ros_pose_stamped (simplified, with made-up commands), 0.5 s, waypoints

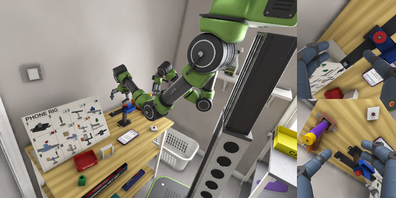R 412 -245 273, 12 2 -99, -54 84 -5, 53, tips 0 -36 145, 12 34 146, -12 34 146. L 603 -49 233, 44 -8 -90, -83 -42 -37, 63, tips 0 40 146, 12 -39 147, -12 -39 147. Base. Camera 70 772 776, 31 -83 -47, -90 -41 13
right_pose: {position: {x: 0.4123, y: -0.2454, z: 0.2732}, orientation: {x: -0.282, y: 0.957, z: -0.007, w: 0.062}}
right_gripper: {position: 0.0530}
right_thumb: {thumb_x: 0.0000, thumb_y: -0.0357, thumb_z: 0.1450}
right_index: {index_x: 0.0115, index_y: 0.0343, index_z: 0.1465}
right_middle: {middle_x: -0.0115, middle_y: 0.0344, middle_z: 0.1464}
left_pose: {position: {x: 0.6026, y: -0.0487, z: 0.2328}, orientation: {x: -0.816, y: 0.530, z: -0.212, w: 0.088}}
left_gripper: {position: 0.0626}
left_thumb: {thumb_x: 0.0000, thumb_y: 0.0405, thumb_z: 0.1457}
left_index: {index_x: 0.0115, index_y: -0.0391, index_z: 0.1467}
left_middle: {middle_x: -0.0115, middle_y: -0.0393, middle_z: 0.1466}
base: {forward: 0.0000, left: 0.0000, turn_left: 0.000}

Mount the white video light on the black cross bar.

right_pose: {position: {x: 0.4357, y: -0.1042, z: 0.2374}, orientation: {x: -0.365, y: 0.926, z: 0.035, w: 0.083}}
right_thumb: {thumb_x: 0.0000, thumb_y: -0.0360, thumb_z: 0.1450}
right_index: {index_x: 0.0115, index_y: 0.0346, index_z: 0.1465}
right_middle: {middle_x: -0.0115, middle_y: 0.0348, middle_z: 0.1465}
left_pose: {position: {x: 0.6253, y: 0.0882, z: 0.2503}, orientation: {x: -0.572, y: 0.720, z: -0.312, w: 0.238}}
left_gripper: {position: 0.0625}
left_thumb: {thumb_x: 0.0000, thumb_y: 0.0407, thumb_z: 0.1454}
left_index: {index_x: 0.0115, index_y: -0.0394, index_z: 0.1463}
left_middle: {middle_x: -0.0115, middle_y: -0.0397, middle_z: 0.1463}
base: {forward: 0.0000, left: -0.0002, turn_left: 0.000}
